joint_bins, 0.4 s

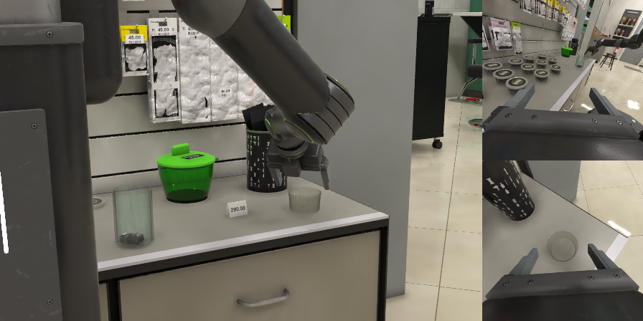R joints 7 47 65 22 -46 -139, 497 -683 73, 44 -46 -77, -72 -70 1, 100. L joints -18 45 89 -47 67 -99, 365 334 157, 44 -88 -17, -88 -46 11, 110. Torso joints 513. Camera -703 41 450, 88 -42 -23, -43 -90 -1

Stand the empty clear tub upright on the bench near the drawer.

114 144 166 135 104 145 231 128 128 128 128 128 128 255 128
